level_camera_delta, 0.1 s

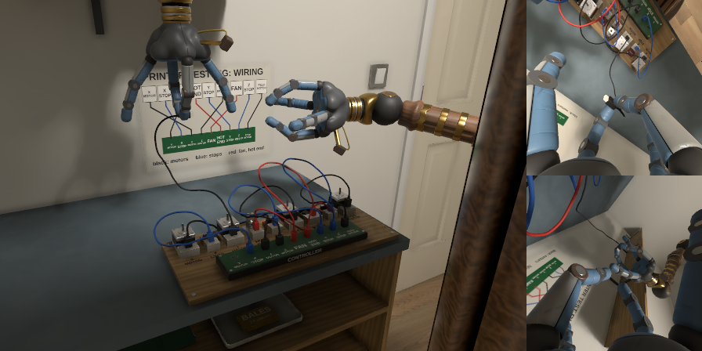R 24 185 872, -99 0 -15, 0 -100 0, 24, tips 0 -21 179, 146 0 157, 0 22 178, -146 0 157. L -176 174 815, -1 100 0, 46 0 -89, 6, tips 0 12 179, 116 0 176, 0 -13 178, -116 0 176. Base. Camera 451, 0 37 93, 100 -1 0

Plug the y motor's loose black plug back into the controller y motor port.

R440498474500501500500t500500500m500501500r500500500 L499500500501500500494t500481488i500500500m500526483r500500500 B500500500
